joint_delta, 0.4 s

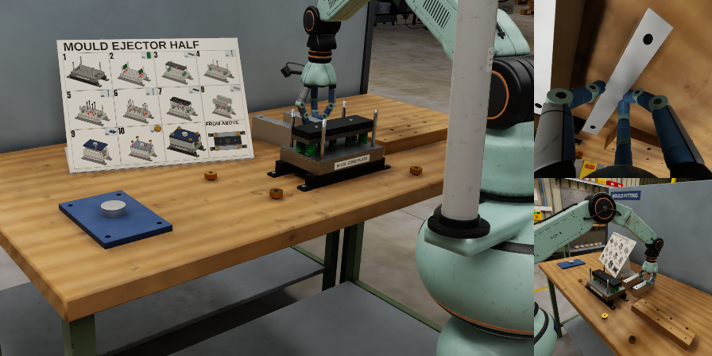R joints 13 49 69 1 58 76, 610 -140 958, -1 0 -100, 1 -100 0, 16, tips 0 -35 146, 5 4 145, -5 4 145. Torso joints 318. Base. Camera -540 974 1380, 72 -60 -35, -63 -78 4

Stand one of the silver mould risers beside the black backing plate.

R500487500500513500511t500532486i468480469m531480468
